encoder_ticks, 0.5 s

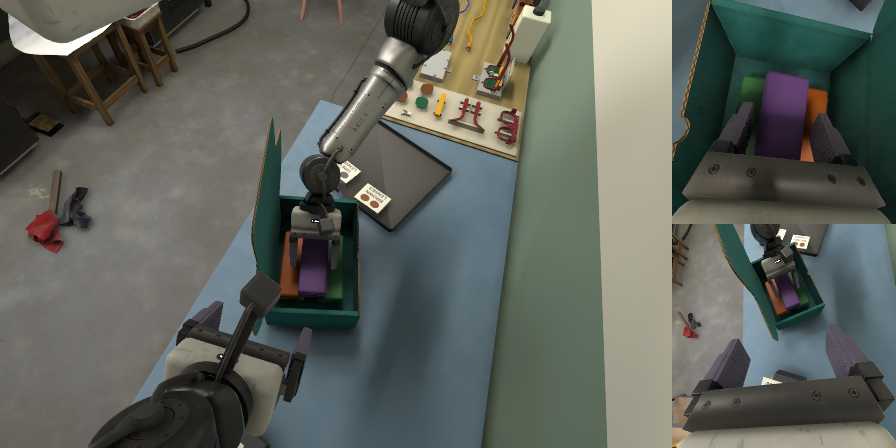R joints 28 63 -73 124 -90 48 -71, 252 -175 317, -26 67 -70, 93 36 0, 94. L joints 15 30 -102 89 -46 -33 -98, 174 35 66, 40 -58 -71, -82 -57 0, 69. Torso joints 683. Base. Camera 358 -226 723, -26 46 -85, 80 59 8
2363,2765,1221,3459,1026,2599,1243,94,2220,2385,883,3060,1529,1671,928,69,683,0,0,2048

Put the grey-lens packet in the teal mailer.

2363,2765,1221,3459,1026,2599,1243,94,2246,2414,863,3145,1588,1627,874,69,683,0,0,2048
